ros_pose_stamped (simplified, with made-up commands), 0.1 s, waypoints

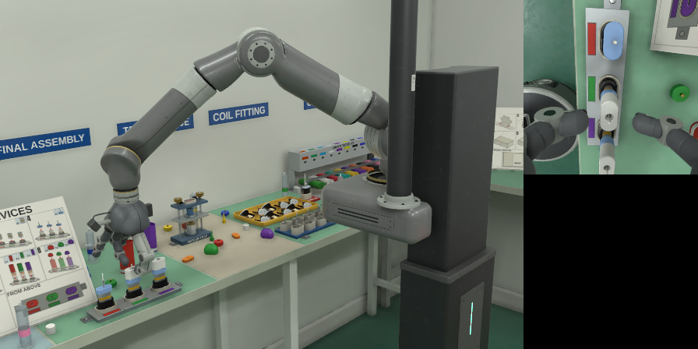R 455 517 889, 3 0 -100, 100 0 3, 44, tips 0 -35 158, 30 123 158, 0 33 160, -30 123 158. Base. Camera -697 1140 1434, 71 -66 -24, -68 -73 -3
pose: {position: {x: 0.4550, y: 0.5173, z: 0.8888}, orientation: {x: 0.707, y: 0.707, z: 0.010, w: 0.013}}
gripper: {position: 0.0443}
thumb: {thumb_x: 0.0000, thumb_y: -0.0348, thumb_z: 0.1576}
index: {index_x: 0.0303, index_y: 0.1235, index_z: 0.1578}
middle: {middle_x: 0.0000, middle_y: 0.0328, middle_z: 0.1599}
ring: {ring_x: -0.0303, ring_y: 0.1234, ring_z: 0.1582}
base: {forward: 0.0000, left: 0.0000, turn_left: 0.000}

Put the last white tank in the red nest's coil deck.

pose: {position: {x: 0.4550, y: 0.5174, z: 0.9022}, orientation: {x: 0.707, y: 0.707, z: 0.014, w: 0.016}}
gripper: {position: 0.0449}
thumb: {thumb_x: 0.0000, thumb_y: -0.0347, thumb_z: 0.1578}
index: {index_x: 0.0303, index_y: 0.1233, index_z: 0.1581}
middle: {middle_x: 0.0000, middle_y: 0.0330, middle_z: 0.1598}
ring: {ring_x: -0.0303, ring_y: 0.1239, ring_z: 0.1578}
base: {forward: 0.0006, left: 0.0000, turn_left: 0.000}
